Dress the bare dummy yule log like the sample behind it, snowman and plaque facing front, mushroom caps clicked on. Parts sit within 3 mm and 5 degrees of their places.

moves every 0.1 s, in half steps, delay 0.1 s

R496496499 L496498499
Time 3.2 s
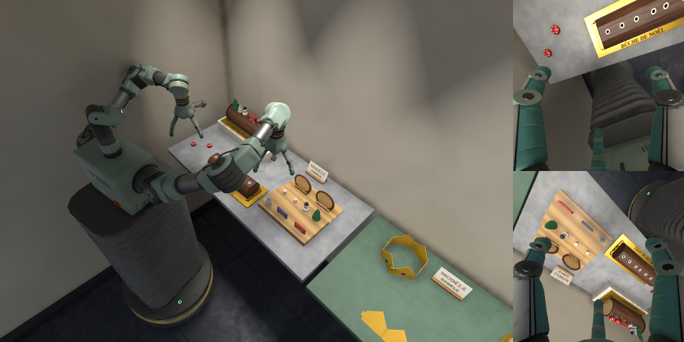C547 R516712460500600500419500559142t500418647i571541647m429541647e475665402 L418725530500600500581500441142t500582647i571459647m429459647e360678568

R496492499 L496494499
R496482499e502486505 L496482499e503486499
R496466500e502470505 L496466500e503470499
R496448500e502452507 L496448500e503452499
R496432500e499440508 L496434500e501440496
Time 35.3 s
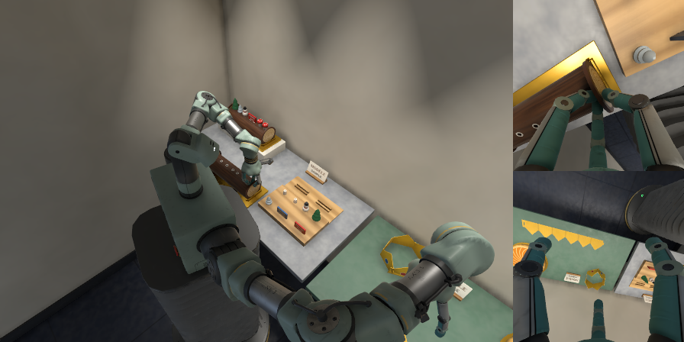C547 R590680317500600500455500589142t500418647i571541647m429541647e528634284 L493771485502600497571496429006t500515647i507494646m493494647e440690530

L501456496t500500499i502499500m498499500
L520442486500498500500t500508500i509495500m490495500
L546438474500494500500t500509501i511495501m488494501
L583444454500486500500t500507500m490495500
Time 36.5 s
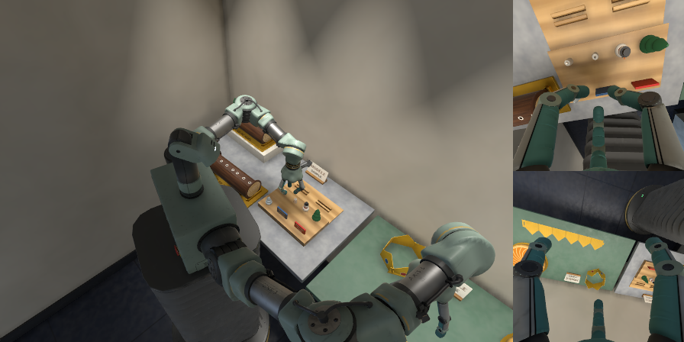C547 R590680317500600500455500589142t500418647i571541647m429541647e528634284 L538757462500600499588499452032t500524646i521488646m479488646e485684512

L645512422500472500500
L621522434501476498500
L592530449501482498500
L554532471
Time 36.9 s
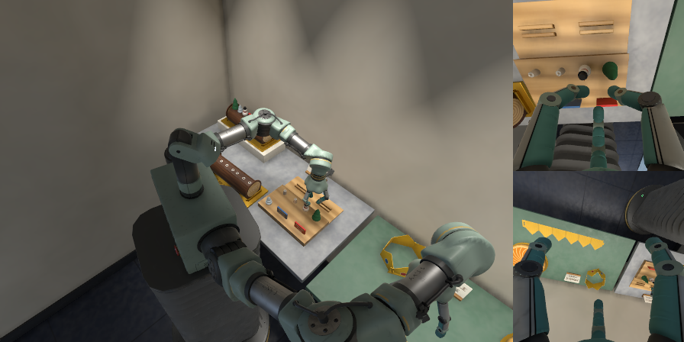C547 R590680317500600500455500589142t500418647i571541647m429541647e528634284 L560759449499600499594500466033t500524646i521488646m479488646e504687493

L526528486
L505518498501498498500
L500510500
L497504501
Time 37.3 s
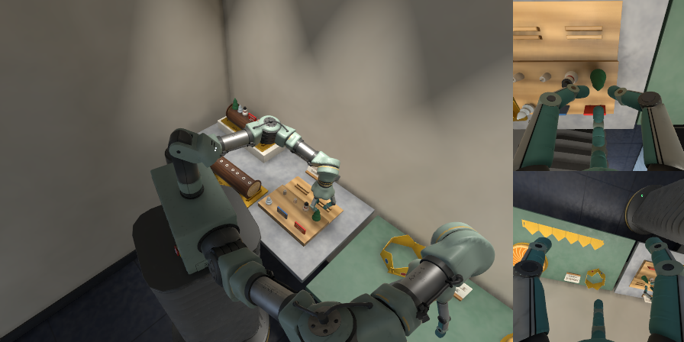C547 R590680317500600500455500589142t500418647i571541647m429541647e528634284 L566764446500600500595500469033t500524646i521488646m479488646e508691486

hold
hold
hold
hold
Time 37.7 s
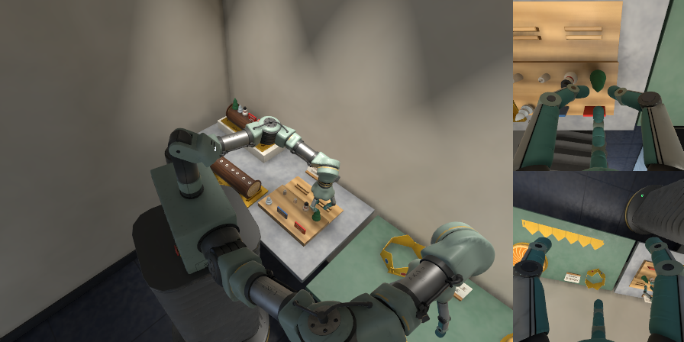C547 R590680317500600500455500589142t500418647i571541647m429541647e528634284 L566765446500600500595500469033t500524646i521488646m479488646e508691486

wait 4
L495496502
hold
hold
hold
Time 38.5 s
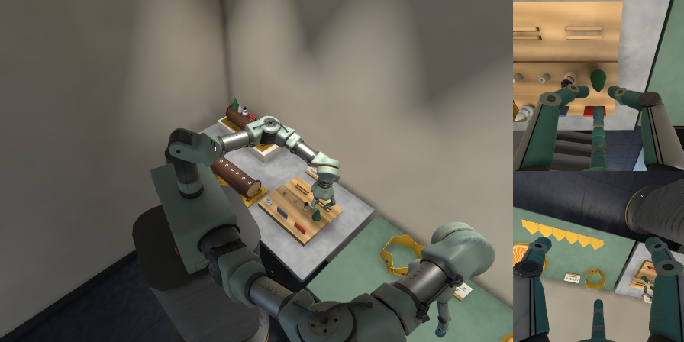C547 R590680317500600500455500589142t500418647i571541647m429541647e528634284 L566764446500600500595500469033t500524646i521488646m479488646e508691486

hold
L496520500
L496542500
L496562500
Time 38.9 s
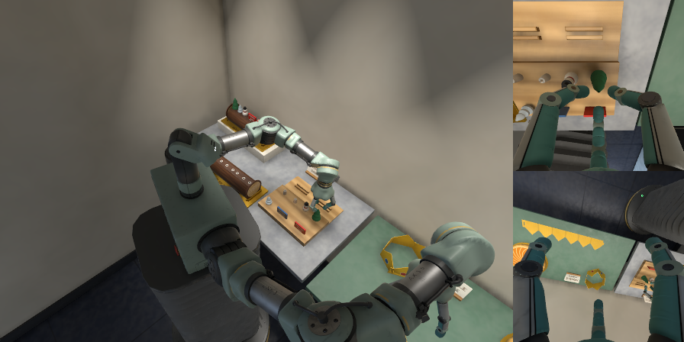C547 R590680317500600500455500589142t500418647i571541647m429541647e528634284 L566766447500600500595500469033t500524646i521488646m479488646e508691486

L496566500t500497500i497502500m503502500
L496554500t500496500i496502500m504502500
L496540500t500496500i496502500m504502500
L497522501500500500500t500496500i496502500m504502500
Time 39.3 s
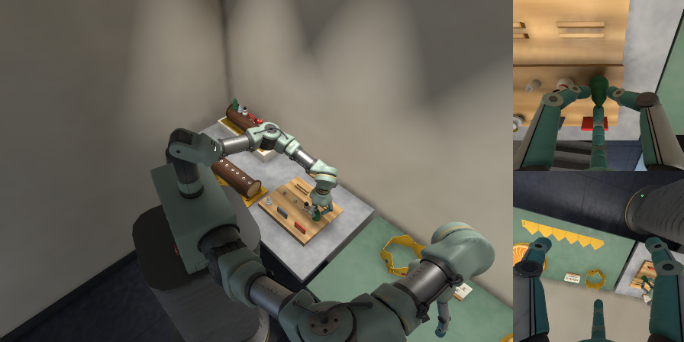C547 R590680317500600500455500589142t500418647i571541647m429541647e528634284 L565776446500600500595500469026t500521646i518489646m482489646e508698485

Lt500496500i496502500m504502500
Lt500496500i496502500m504502500
L496498500t500501500i500501500m500501500
Lt500498499i496503498m504503498
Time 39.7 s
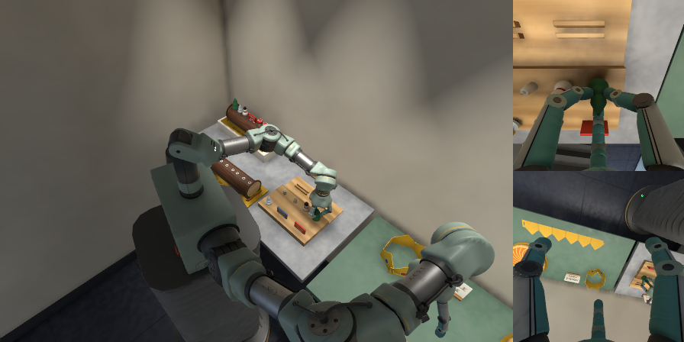C547 R590680317500600500455500589142t500418647i571541647m429541647e528634284 L565778446500600500595500469020t500518647i515491647m485491647e508700484

Lt500494497i492505495m508505495
Lt500491496i489506494m511506494
Lm510505495
hold
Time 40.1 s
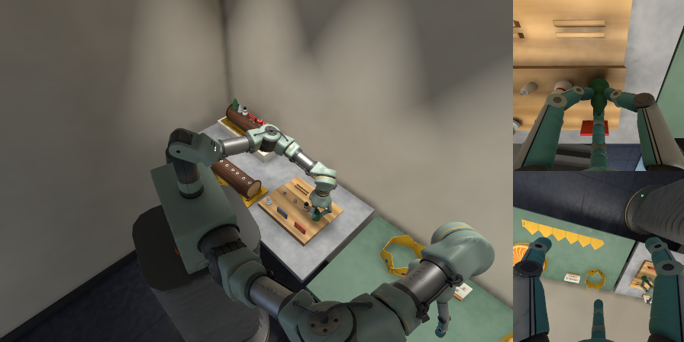C547 R590680317500600500455500589142t500418647i571541647m429541647e528634284 L565778447500600500595500469018t500517646i514492646m486492646e508700484

hold
L497480501t500493497
L497462501
L492432504
L483410511500498500500
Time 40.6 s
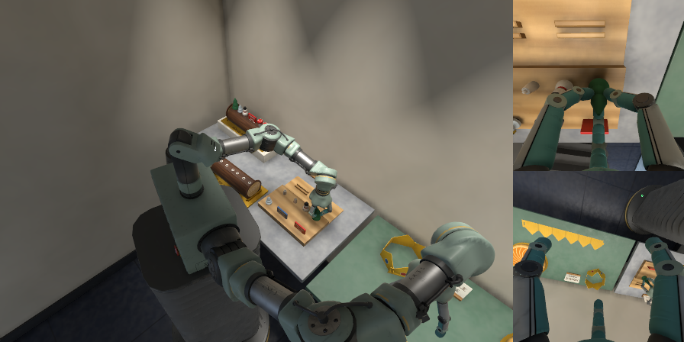C547 R590680317500600500455500589142t500418647i571541647m429541647e528634284 L565776447500600500595500469018t500517646i514492646m486492646e508699485

L454398532500494500500
L420396555500488500500
L387410579500480500500
L367426593500472500500
